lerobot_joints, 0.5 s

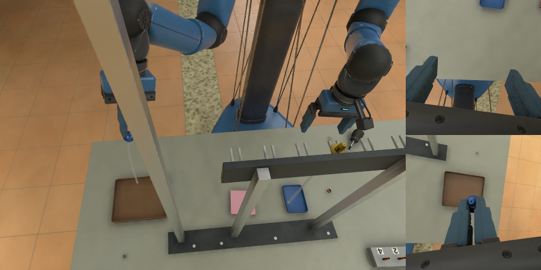R joints 37 22 109 6 -105 125, 519 -512 349, 41 -17 -89, 30 -90 31, 10. L joints -31 15 98 1 -112 -155, 458 -16 221, 2 -2 -100, -11 -99 2, 94. Torso joints 788. Camera 832 -374 794, -54 4 -84, 7 100 0
{"right_j1.pos": 36.5, "right_j2.pos": 21.7, "right_j3.pos": 109.4, "right_j4.pos": 6.3, "right_j5.pos": -105.2, "right_j6.pos": 125.0, "right_grip.pos": 11, "left_j1.pos": -31.1, "left_j2.pos": 15.2, "left_j3.pos": 98.4, "left_j4.pos": 0.6, "left_j5.pos": -112.0, "left_j6.pos": -154.8, "left_grip.pos": 100, "t1.pos": 787.6}

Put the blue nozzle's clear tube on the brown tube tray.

{"right_j1.pos": 37.0, "right_j2.pos": 21.4, "right_j3.pos": 108.8, "right_j4.pos": 6.3, "right_j5.pos": -104.2, "right_j6.pos": 123.5, "right_grip.pos": 0, "left_j1.pos": -31.1, "left_j2.pos": 15.2, "left_j3.pos": 98.4, "left_j4.pos": 0.6, "left_j5.pos": -112.0, "left_j6.pos": -154.7, "left_grip.pos": 100, "t1.pos": 787.5}
